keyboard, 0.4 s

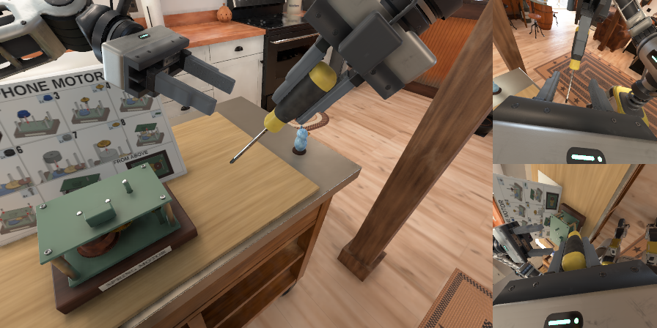R 58 126 258, -56 81 19, 77 59 -25, 29. L -40 127 289, 89 36 -29, -31 0 -95, 55. Base. Head 18 41. Camera 456, 0 66 75, 100 0 0

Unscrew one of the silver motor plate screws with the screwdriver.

R> a1 r1 x10 L> a1 B 0 0 12.3
